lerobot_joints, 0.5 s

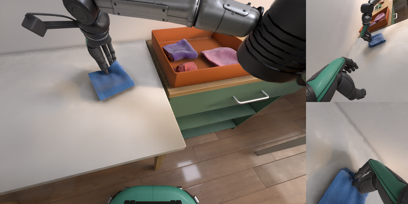R joints 122 -1 -91 74 77 -70 46, 581 176 838, -7 -7 -100, 84 53 -9, 0, tips 16 36 125, 21 51 126, 6 48 126, -13 47 121, -28 49 110. L joints -20 67 80 108 110 -91 -30, 415 470 932, 12 -9 -99, -82 55 -15, 66, tips 15 -6 124, 21 -88 125, 4 -88 125, -12 -88 121, -27 -88 110. Torso joints 82. Base. Head 0 32. Camera 244 0 1089, 60 0 -80, 0 -100 0
{"right_j1.pos": 121.8, "right_j2.pos": -0.9, "right_j3.pos": -90.7, "right_j4.pos": 73.7, "right_j5.pos": 77.3, "right_j6.pos": -70.0, "right_j7.pos": 45.9, "right_grip.pos": 0, "right_thumb_x.pos": 15.7, "right_thumb_y.pos": 35.9, "right_thumb_z.pos": 124.5, "right_index_x.pos": 20.7, "right_index_y.pos": 50.5, "right_index_z.pos": 125.7, "right_middle_x.pos": 5.7, "right_middle_y.pos": 48.4, "right_middle_z.pos": 126.3, "right_ring_x.pos": -12.9, "right_ring_y.pos": 47.2, "right_ring_z.pos": 121.3, "right_little_x.pos": -27.6, "right_little_y.pos": 49.5, "right_little_z.pos": 109.6, "left_j1.pos": -19.7, "left_j2.pos": 67.4, "left_j3.pos": 79.8, "left_j4.pos": 107.7, "left_j5.pos": 109.8, "left_j6.pos": -91.0, "left_j7.pos": -29.6, "left_grip.pos": 69, "left_thumb_x.pos": 15.3, "left_thumb_y.pos": -6.4, "left_thumb_z.pos": 124.0, "left_index_x.pos": 20.7, "left_index_y.pos": -87.5, "left_index_z.pos": 125.5, "left_middle_x.pos": 4.0, "left_middle_y.pos": -87.5, "left_middle_z.pos": 125.4, "left_ring_x.pos": -12.3, "left_ring_y.pos": -88.1, "left_ring_z.pos": 121.1, "left_little_x.pos": -26.9, "left_little_y.pos": -87.6, "left_little_z.pos": 109.7, "t1.pos": 82.4, "forward.pos": 0.0, "left.pos": 0.0, "turn_left.pos": 0.0, "pan.pos": -0.1, "tilt.pos": 32.0}

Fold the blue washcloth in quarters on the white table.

{"right_j1.pos": 120.9, "right_j2.pos": -4.9, "right_j3.pos": -89.8, "right_j4.pos": 65.8, "right_j5.pos": 81.2, "right_j6.pos": -73.1, "right_j7.pos": 40.7, "right_grip.pos": 0, "right_thumb_x.pos": 19.3, "right_thumb_y.pos": 71.6, "right_thumb_z.pos": 107.1, "right_index_x.pos": 19.0, "right_index_y.pos": 28.9, "right_index_z.pos": 115.7, "right_middle_x.pos": 4.9, "right_middle_y.pos": 37.3, "right_middle_z.pos": 120.1, "right_ring_x.pos": -12.8, "right_ring_y.pos": 47.0, "right_ring_z.pos": 121.2, "right_little_x.pos": -27.6, "right_little_y.pos": 50.2, "right_little_z.pos": 109.5, "left_j1.pos": -19.7, "left_j2.pos": 67.4, "left_j3.pos": 79.8, "left_j4.pos": 107.7, "left_j5.pos": 109.9, "left_j6.pos": -91.0, "left_j7.pos": -29.7, "left_grip.pos": 69, "left_thumb_x.pos": 15.3, "left_thumb_y.pos": -6.8, "left_thumb_z.pos": 124.0, "left_index_x.pos": 20.6, "left_index_y.pos": -87.6, "left_index_z.pos": 125.1, "left_middle_x.pos": 3.6, "left_middle_y.pos": -87.4, "left_middle_z.pos": 125.2, "left_ring_x.pos": -12.2, "left_ring_y.pos": -88.1, "left_ring_z.pos": 121.1, "left_little_x.pos": -27.8, "left_little_y.pos": -88.9, "left_little_z.pos": 109.9, "t1.pos": 82.4, "forward.pos": -0.1, "left.pos": 0.1, "turn_left.pos": 0.0, "pan.pos": 0.0, "tilt.pos": 32.0}
